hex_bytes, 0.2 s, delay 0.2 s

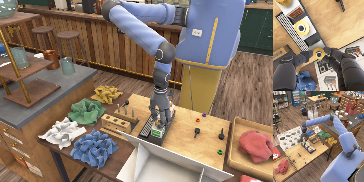R 103 663 708, 0 100 -3, 50 -3 -86, 27, tips 0 -27 176, 15 24 178, -15 21 178. Base. Camera 803, -1 56 83, 100 1 0

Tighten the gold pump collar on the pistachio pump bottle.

8008008008007E3C9AEB4800800800800800800800800800800800800
